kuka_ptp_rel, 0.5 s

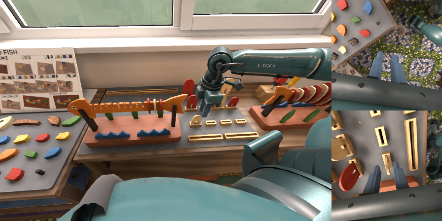R joints 118 74 -118 124 -85 85 -22, 358 -314 823, 0 0 -100, -94 34 0, 26. L joints 115 70 -83 117 113 -113 -15, 343 311 990, 1 1 -100, -92 -39 -1, 17. Torso joints 243. Base. Head -24 45. Camera 104 -33 1174, 65 -29 -71, -41 -91 0

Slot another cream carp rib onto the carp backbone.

R: PTP_REL {A1 -5.29, A2 -0.66, A3 -2.01, A4 -0.34, A5 -4.86, A6 -5.38, A7 1.28}
R: GRIP(21.3)
